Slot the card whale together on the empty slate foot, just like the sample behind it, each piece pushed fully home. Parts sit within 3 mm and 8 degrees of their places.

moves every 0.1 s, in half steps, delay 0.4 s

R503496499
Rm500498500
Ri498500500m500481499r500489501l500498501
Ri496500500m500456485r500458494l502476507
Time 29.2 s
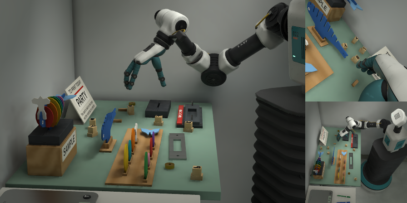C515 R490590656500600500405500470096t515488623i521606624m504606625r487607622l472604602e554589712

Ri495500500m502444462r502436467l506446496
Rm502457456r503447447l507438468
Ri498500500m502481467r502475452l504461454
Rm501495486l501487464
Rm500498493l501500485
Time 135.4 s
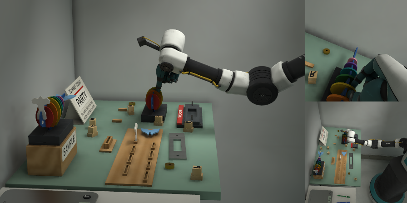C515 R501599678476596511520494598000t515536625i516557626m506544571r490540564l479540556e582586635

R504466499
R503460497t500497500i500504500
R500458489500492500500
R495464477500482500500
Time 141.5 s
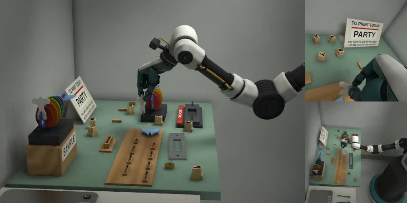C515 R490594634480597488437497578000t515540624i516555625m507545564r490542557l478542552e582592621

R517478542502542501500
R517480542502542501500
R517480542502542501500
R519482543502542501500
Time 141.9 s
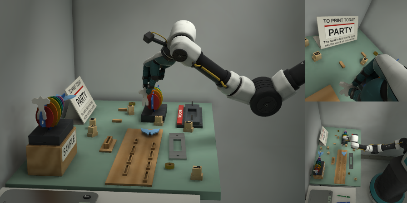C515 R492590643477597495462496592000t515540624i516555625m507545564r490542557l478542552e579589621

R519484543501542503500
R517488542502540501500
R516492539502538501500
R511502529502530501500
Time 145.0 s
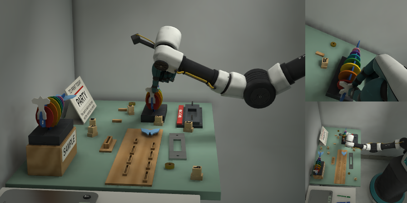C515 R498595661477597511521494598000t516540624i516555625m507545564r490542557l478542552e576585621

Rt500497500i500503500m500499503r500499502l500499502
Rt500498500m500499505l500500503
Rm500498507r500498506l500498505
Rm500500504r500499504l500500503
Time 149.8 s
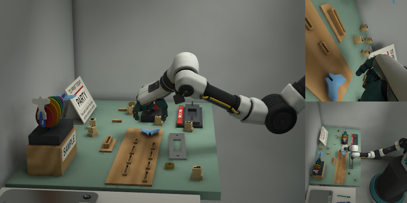C515 R493610630502587550400500504045t515506624i515587625m507544574r490540566l479539560e588601610

R503528499
R503524499
R503516499
hold
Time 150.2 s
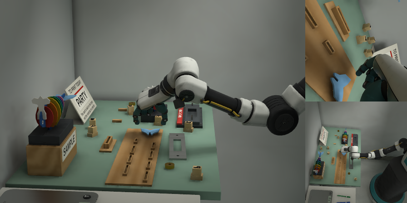C515 R493615630502587550400500504045t515506624i515587625m507544574r490540566l479539560e589602610

hold
Rt500502500i500499500
Rt500506500i500495500
hold
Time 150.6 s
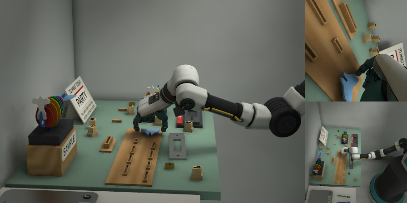C515 R494620630502587550400500504045t515506624i515587625m507544574r490540566l479539560e591604610

Rt500505500i500495500
Rt500504500i500495500
Ri500495500
Rt500499500i500499500
Rt500503500i500496500m500500498r500501498l500500499
Rt500504500m500500497r500500497l500500498
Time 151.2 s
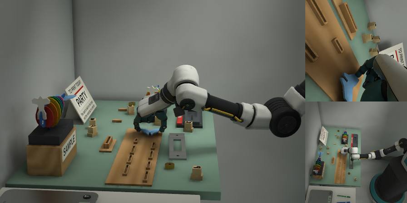C515 R494620630502587550400500504037t515511624i515583625m507544574r490540566l479539560e591604610

R503488499t500506500l500500497
R502474501i501496500m500500497r500500497
R501452504m500500497l500501498
R502430511500502500500m500500497
R504412525r500501498l500501499
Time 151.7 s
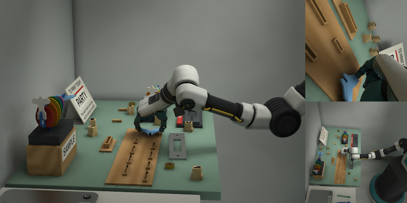C515 R494619630502587550400500504035t515512624i515580626m507544572r490540564l479539558e591604610

R506402542500502500500
R508404562500502500500
R511412578
R513428591500502500500
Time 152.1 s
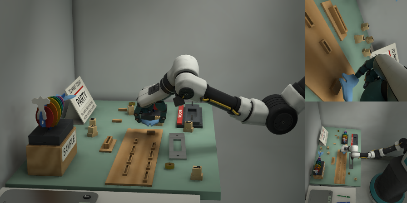C515 R494608632502587550400500505035t515512624i515580626m507544569r490540561l478540556e587600611

R514440600500502500500
R514452606500502500500
R514462611500502500500
R514472613500502500500
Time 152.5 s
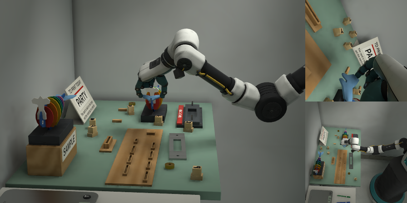C515 R495593644503587550400500505035t515512624i515580626m507544568r490541560l478540555e584595619

R515480613500502500500
R515488613500502500500
R515494615
R513498615501502503500
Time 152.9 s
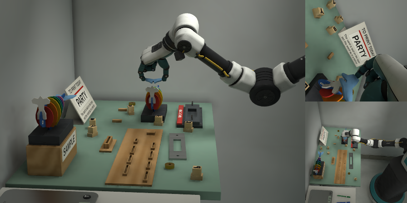C515 R497585668504587550400500507035t515512624i515580626m507544568r490541560l478540555e585585642

R515506615502504501500
R515514613t502505500
R514522611500502500500
R514532606
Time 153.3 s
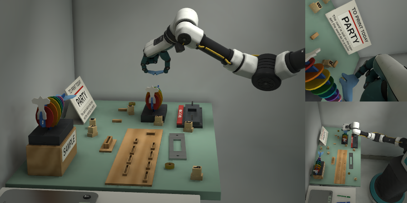C515 R499584688504587549400501508035t515512624i515580626m507544568r490541560l478540555e590579654

R513542602499502502500
R513556589
R511568572502502501500t499504499i500495499
R508570543
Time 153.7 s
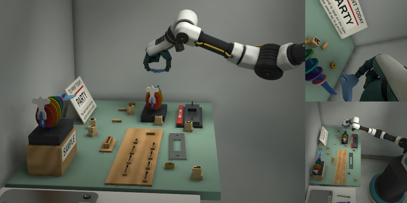C515 R501588710506587549401501510035t516513625i515580626m507544568r490541560l478540555e594572662

R504558518
R503534503
R503514497
hold
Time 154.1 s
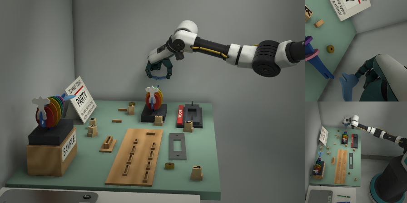C515 R503600727506587549401500512035t516512624i515580625m507544568r490541560l478540555e592569662

R506496496
hold
hold
hold
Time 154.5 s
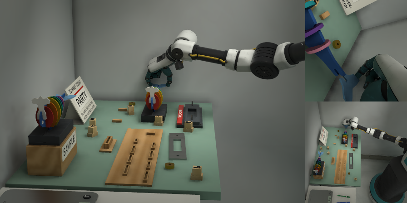C515 R503606729506587550401500511035t516512624i515580625m507544568r490541560l478540555e591570660

hold
R506494496
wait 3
R506494496496500501500
R506494494493500502500
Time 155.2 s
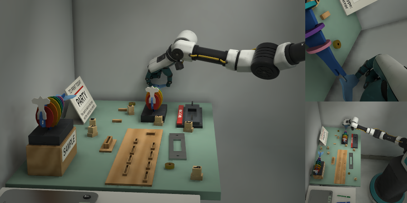C515 R503606729506587550401500511035t516512624i515580625m507544568r490541560l478540555e591571660

R507494487
R505496480497500501500
R502496475
R501494473
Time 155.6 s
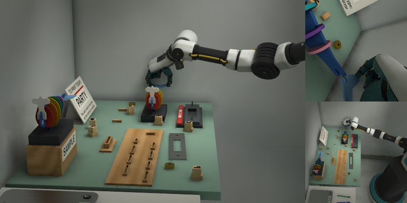C515 R503606728506587548401500511035t516512624i515580625m507544568r490541560l478540555e591571660

R502496471
R503496473
R504496482
hold
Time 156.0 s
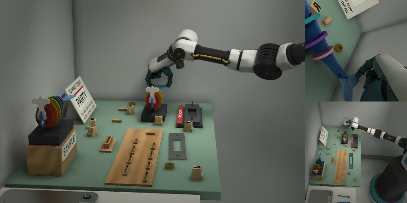C515 R503606725505588547401500511035t516512624i515580625m507544568r490541560l478540555e593572662

hold
hold
hold
hold
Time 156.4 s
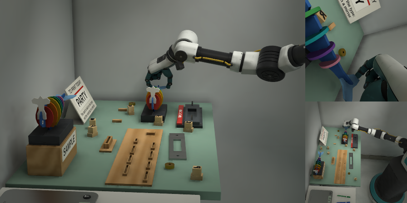C515 R503606721505588547401500511035t516512624i515580625m507544568r490541560l478540555e596574663

R503494499
hold
hold
hold
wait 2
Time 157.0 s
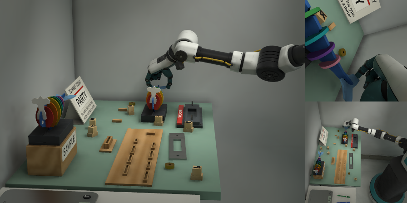C515 R503606721505588547401500511035t516512624i515580625m507544568r490541560l478540555e596573662

hold
hold
hold
hold
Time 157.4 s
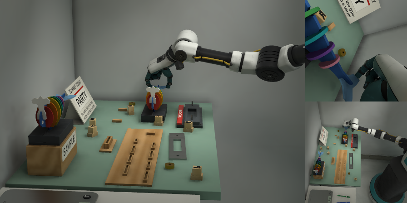C515 R502606721505588547401500511035t516512624i515580625m507544568r490541560l478540555e595573662

hold
R505496493
R502496488
R503494484
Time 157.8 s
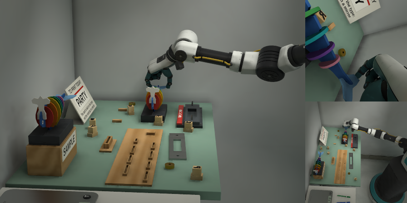C515 R502606721505588547401500511035t516512624i515580625m507544568r490541560l478540555e595573662

R503494484t499504500i500497500
R503496491t500501500i500499500
Rt500499500i500501500
Rt500497500i500503500
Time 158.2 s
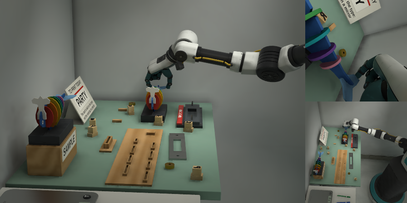C515 R502606720505588547401500511035t516512624i515580625m507544568r490541560l478540555e596574662

Rt500495500i500505500
Rt500494500i500507500m500500503r500500502l500500502
Rt500496500i500505500m500500504r500499503
Rm500500504r500498503
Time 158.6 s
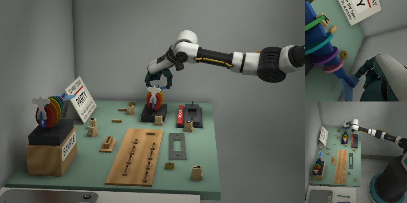C515 R502606719505588547401500511036t515512624i515581625m507544568r490541560l478540555e596574662

Rm500500503r500499503l500500502
hold
Rr500501502l501499502
hold
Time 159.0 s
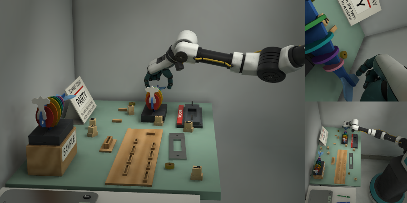C515 R502606719505588547401500511045t515506624i515587625m507544571r490541562l478540557e596574662

hold
Rm500500501
hold
hold
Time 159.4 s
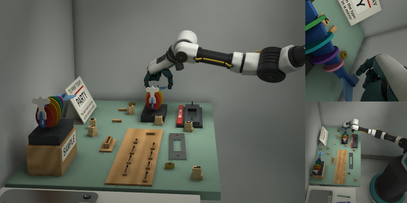C515 R502606719505588547401500511045t515505624i515588625m507544574r490540565l478540559e596574662

hold
hold
hold
hold
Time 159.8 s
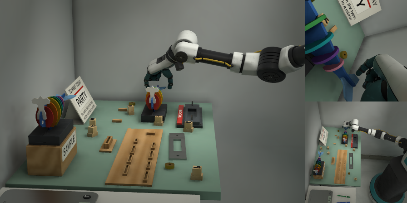C515 R502606719505588547401500511045t515505624i515588625m507544574r490540566l479539560e596574662

hold
R505474498
R504452495t500495500i500505500
R507430481t500483499i501516499
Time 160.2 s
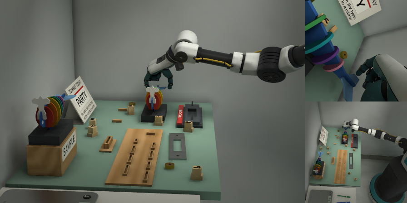C515 R502606719505588547401500511045t515505624i515588625m507544575r490540566l479539560e596574662

R512426466t500483499i501516499
R515432452i500512499
R516444448
R513460456
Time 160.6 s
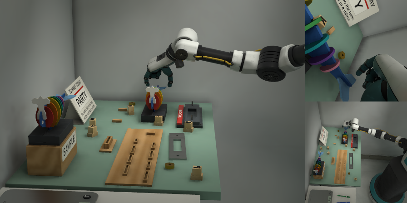C515 R502603719505588547401500511047t515505624i515589625m507544575r490540566l479539560e596573663

R511472470
R508486484
hold
hold
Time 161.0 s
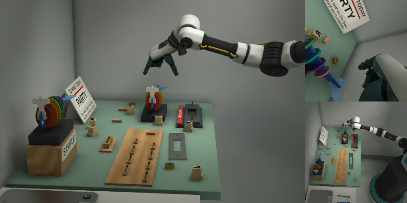C515 R504590710505588547401500511072t515488623i515605624m507544575r490540566l479539560e601570668

hold
hold
hold
hold
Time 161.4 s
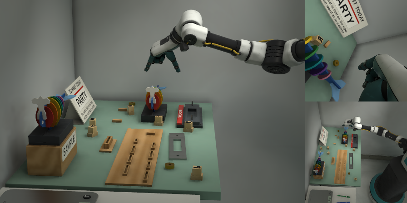C515 R505588707505588547401500511071t515488623i515605624m507544575r490540566l479539560e602569669

hold
hold
hold
hold
